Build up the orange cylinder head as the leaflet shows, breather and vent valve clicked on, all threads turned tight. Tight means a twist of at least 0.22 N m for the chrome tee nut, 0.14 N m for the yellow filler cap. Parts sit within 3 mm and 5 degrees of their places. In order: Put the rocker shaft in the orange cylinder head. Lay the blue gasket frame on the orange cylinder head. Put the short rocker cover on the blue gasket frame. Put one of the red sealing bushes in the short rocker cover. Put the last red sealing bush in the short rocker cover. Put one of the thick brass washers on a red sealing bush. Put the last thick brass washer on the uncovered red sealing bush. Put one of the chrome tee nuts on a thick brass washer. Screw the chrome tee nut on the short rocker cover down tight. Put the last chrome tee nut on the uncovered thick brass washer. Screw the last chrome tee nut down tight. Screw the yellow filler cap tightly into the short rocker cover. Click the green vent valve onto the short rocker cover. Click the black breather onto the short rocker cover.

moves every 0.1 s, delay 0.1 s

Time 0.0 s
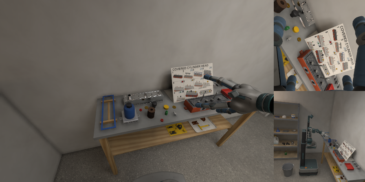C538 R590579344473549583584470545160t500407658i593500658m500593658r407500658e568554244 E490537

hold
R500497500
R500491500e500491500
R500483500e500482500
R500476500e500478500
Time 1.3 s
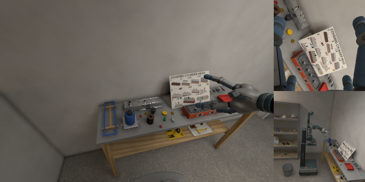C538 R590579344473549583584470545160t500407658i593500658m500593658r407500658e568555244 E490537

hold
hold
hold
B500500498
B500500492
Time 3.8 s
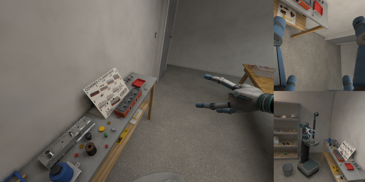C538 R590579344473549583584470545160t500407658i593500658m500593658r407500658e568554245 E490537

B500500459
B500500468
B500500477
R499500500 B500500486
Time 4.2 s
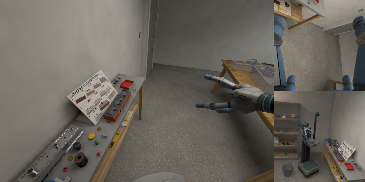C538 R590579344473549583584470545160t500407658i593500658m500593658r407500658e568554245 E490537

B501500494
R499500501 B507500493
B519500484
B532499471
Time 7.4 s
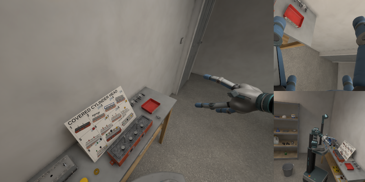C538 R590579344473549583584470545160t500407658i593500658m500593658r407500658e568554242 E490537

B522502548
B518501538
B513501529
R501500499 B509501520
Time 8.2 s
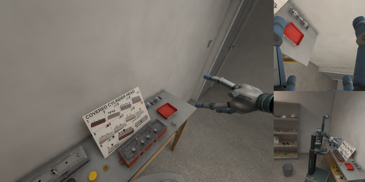C538 R590579344473549583584470545160t500407658i593500658m500593658r407500658e568554245 E490537

hold
B500500500 E500503
E500521
E500548
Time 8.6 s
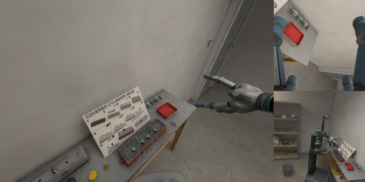C539 R590579344473549583584470545160t500407658i593500658m500593658r407500658e568554244 E490538

E500570
E501574
E501556
hold
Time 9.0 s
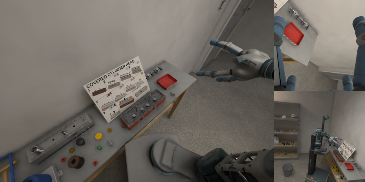C554 R590573347473549583584470545160t500407658i593500658m500593658r407500658e568548247 E490554

hold
hold
hold
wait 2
R498500509500499497500t500502500i498500500m500498500r502500500
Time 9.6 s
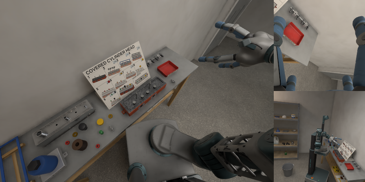C559 R590572348473549583584470545160t500407658i593500658m500593658r407500658e568547248 E490558

R495501519501498494500t500512500i488500500m500488500r512500500
R491504530501497491500
R488507536502497488500t500511499i489500499m500489499r511500499
R481515537502496484500t500511499i490500499m500490499r510500499
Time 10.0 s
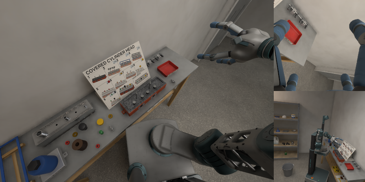C559 R589573355475550583580463547148t500417658i584500658m500584658r416500658e569547250 E490558

R475524533502495481500t500512500i489500500m500489500r511500500
R469533523501495480500t500513500i488500500m500488500r512500500
R466539513501496480500t500513500i488500500m500488500r512500500
R465542510500497480500t500505500i488500500m500488500r512500500e518519484
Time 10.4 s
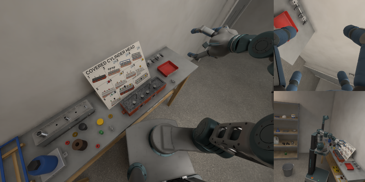C559 R579582369482554582564443551121t500431657i571500658m500571658r429500658e567549250 E490558

R465542512500497481500t500505500i495500500m500495500r505500500e536520497
R466541517499497482500i495500500m500495500r505500500e551512521
R467540522499497482500t500511499i486500499m500486499r514500499e548499548
R468538525500497481500t500501500i498500500m500498500r502500500e527483566
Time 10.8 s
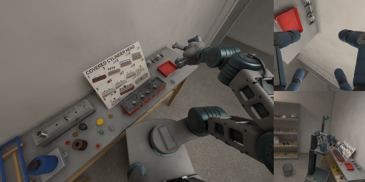C559 R564600375492557582544428554103t500439657i562500658m500562658r438500658e580556250 E490558

R468537527501496482500i501500500m500501500r499500500e497476570
R468539527501495483500e472478566
R469540526500495485500e458485560
R472539525497495489500e457494551
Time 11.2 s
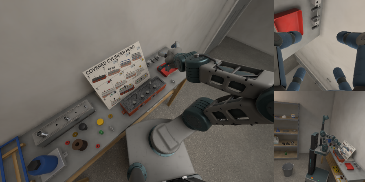C559 R551616386502558582520420556098t500441657i558500657m500558657r442500657e581548278 E490558

R475535522495495493500e464501542
R482526517494495497500
R488517511495497500500
R495507505497499501500
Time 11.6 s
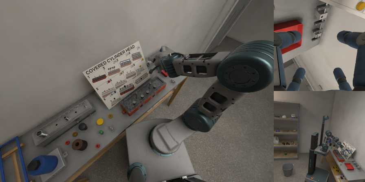C559 R541630395503562578507422562099t500441657i559500657m500559657r441500657e567547295 E490558

hold
hold
R500500500
R500501501
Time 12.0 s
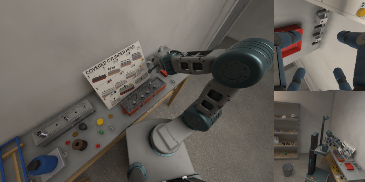C559 R539632396502564577507424564099t500441657i559500657m500559657r441500657e565547298 E490558

R500503508498500500500
R501507516495500500500
R501514528486500500500
R501518537478500500500
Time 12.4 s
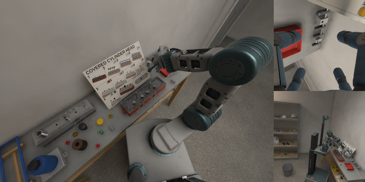C559 R539634400502567574507426567099t500441657i559500657m500559657r441500657e564548301 E490558

R501521544472500501500
R501522546469500501500
R502521548470500501500
R502520548472500501500
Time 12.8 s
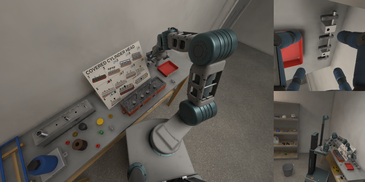C559 R539643416502590543507457590099t500441657i559500657m500559657r441500657e557554326 E490558

R503523543476500501500
R503526537479500501500
R503529525486501500500
R502532513493501500500
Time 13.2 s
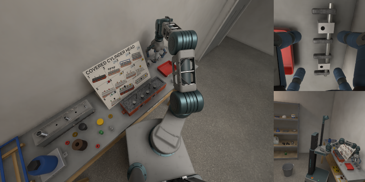C559 R540653433500600506506494600099t500441657i559500657m500559657r441500657e549575359 E490558

R501526504
R501517501
R501509501
hold
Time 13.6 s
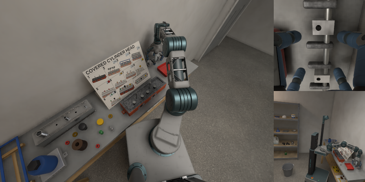C559 R540665436500600499507501600099t500441657i559500657m500559657r441500657e547584366 E490558

hold
hold
Rt500502500i498500500m500498500r502500500
Rt500512500i488500500m500488500r512500500
Rt500512500
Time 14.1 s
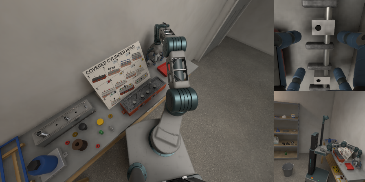C559 R540665437500600500507500600099t500441657i559500657m500559657r441500657e547585366 E490558

Rt500512500i488500500m500488500r512500500
Rt500503499i495500499m500495499r505500499
Rt500509498i485500497m500485497r514500497
Rt500517495i473500492m500474492r525500492
Rt500520494i468500490m500469490r530500490
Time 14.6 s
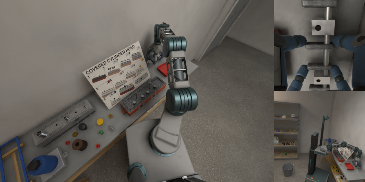C559 R540666436500600500507500600073t500454657i547500657m500547657r454500657e547585366 E490558

hold
R500495500
R500489500t500518495
R504475498
R510461493e509486491
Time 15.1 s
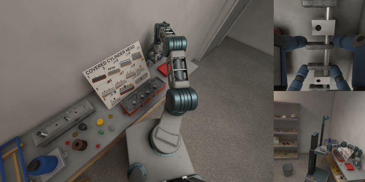C559 R541663436500600500507500600073t500455656i547500657m500547657r454500657e547584366 E490558

R514452483e514476481
R513450472e514465471
R504456459
R495465449
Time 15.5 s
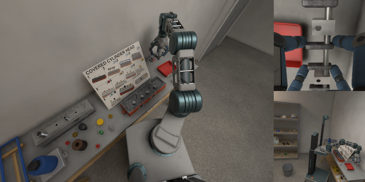C559 R546644428500600501507499600073t500455656i547500657m500547657r454500657e552574358 E490558

R487474444
R481480442
R475486442
R472489443
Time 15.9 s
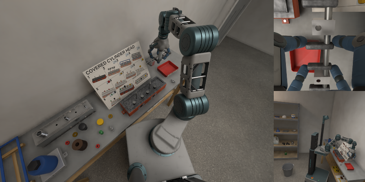C559 R540635404500600501507499600073t500455656i547500657m500547657r454500657e555558337 E490558

R470490444
R468491445
R468491445
R468490444
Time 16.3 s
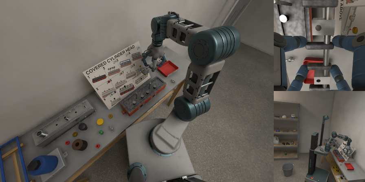C559 R527631381500600501508499600073t500455656i547500657m500547657r454500657e555549318 E490558

R471489443
R473488443
R478489447
R482492452
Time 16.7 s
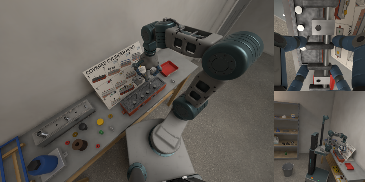C559 R516627357500600501507499600073t500455656i547500657m500547657r454500657e560546303 E490558

R488496464
R494498478
R497499490
R499499496m501470490
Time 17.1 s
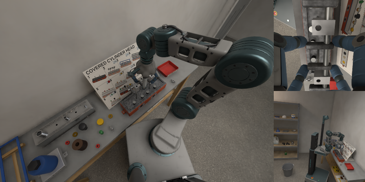C559 R512626344500600501507499600073t500455656i547500657m500547657r454500657e566547298 E490558

hold
R500498500m501470490
Rm501470490
R499504500m501470490
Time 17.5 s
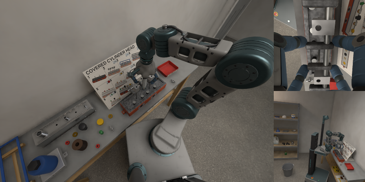C559 R511626343500600500507500600073t500455656i547500657m500547657r454500657e566547297 E490558

R499512499m501470490
R499520499501499501500m501470490
R499526499i469500490m501470490
R500528499m502470490
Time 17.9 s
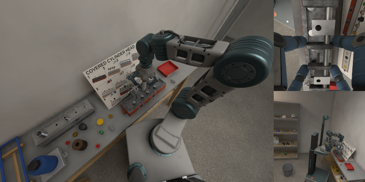C559 R511633343499600501507499600073t500455656i547500657m500547657r454500657e565547298 E490558

R500529500500500500500m502470490
R500528500m502470490
R500527500m502470490
R500521500i469501489m502470490
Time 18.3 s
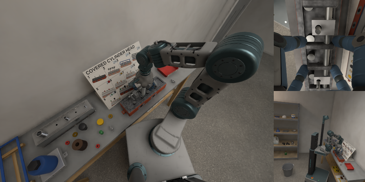C559 R511646343500600501507499600073t500455656i547500657m500547657r454500657e561546301 E490558

R500513500m502470490
R501506500m502470490
Rm502470490
Rm502470490r528501491
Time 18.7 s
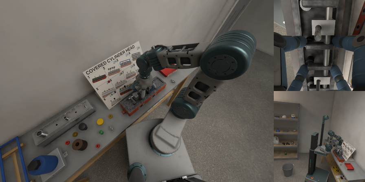C559 R511651343499600501507499600073t500455656i547500657m500547657r455500657e558546304 E490558

Rm502470490r528501491
R500499500m502470490r528501491
Rm502470490r528501491
R500499500m502470490r528501491
Rm502470490r528501491
Rm502470490r528501491
Rm502470490r528501491
Ri469501489m502470490r528501491
Ri469501489m502470490r528501491
Ri469501489m502470490r528501491
R500500500t500511498i481500495m501481495r518500496
R500502499t500502500i497500500m500497500r503500500
Rt500498500i502500500m500502500r498500500
Rt500496500i503500500m500503500r496500500
Rt500492500i507500500m500507500r492500500
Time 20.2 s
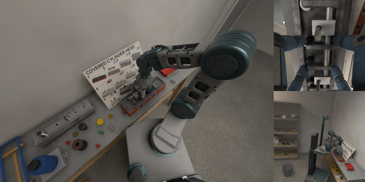C559 R511651343499600501507499600077t500453657i549500657m500549657r452500657e558546304 E490558

Rt500488501i512500500m500512500r487500500
Rt500491501i509500500m500509500r490500500
Ri505500500r495500500
Rm500501500
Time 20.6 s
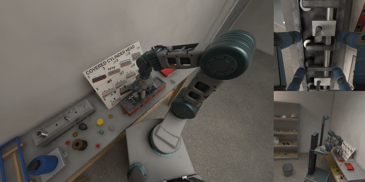C559 R511651343499600501507499600099t500441658i559500657m500559657r441500657e558546304 E490558

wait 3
R500497500
R500490500
R501479502502500500500
R502465507507500502500
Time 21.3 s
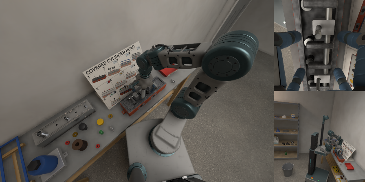C559 R511648343499600501507499600099t500441658i559500657m500559657r441500657e559546303 E490558

R503456513512500504500
R504453520518500505500
R502455525522500506500
R498457528523500506500
